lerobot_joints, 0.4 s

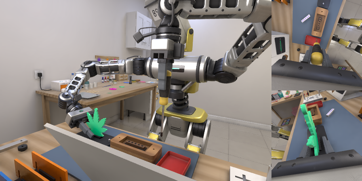R joints 83 61 -111 90 -22 54 -103, 434 -178 30, -4 87 -50, 100 5 1, 38. L joints 130 27 -110 95 125 -88 154, 418 97 251, -1 0 -100, -100 -5 1, 29. Torso joints 295. Base. Camera 839 275 314, -82 -54 -18, -55 83 3
{"right_j1.pos": 83.2, "right_j2.pos": 60.6, "right_j3.pos": -110.7, "right_j4.pos": 89.6, "right_j5.pos": -22.3, "right_j6.pos": 54.1, "right_j7.pos": -103.2, "right_grip.pos": 35, "left_j1.pos": 129.6, "left_j2.pos": 27.2, "left_j3.pos": -109.7, "left_j4.pos": 94.8, "left_j5.pos": 125.0, "left_j6.pos": -88.2, "left_j7.pos": 153.6, "left_grip.pos": 26, "t1.pos": 295.5, "forward.pos": 0.0, "left.pos": 0.0, "turn_left.pos": 0.0}

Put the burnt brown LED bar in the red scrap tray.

{"right_j1.pos": 90.4, "right_j2.pos": 63.4, "right_j3.pos": -111.7, "right_j4.pos": 93.3, "right_j5.pos": -27.8, "right_j6.pos": 56.0, "right_j7.pos": -94.9, "right_grip.pos": 35, "left_j1.pos": 129.6, "left_j2.pos": 27.2, "left_j3.pos": -109.7, "left_j4.pos": 94.8, "left_j5.pos": 125.0, "left_j6.pos": -88.2, "left_j7.pos": 153.6, "left_grip.pos": 17, "t1.pos": 295.6, "forward.pos": 0.0, "left.pos": 0.0, "turn_left.pos": 0.0}
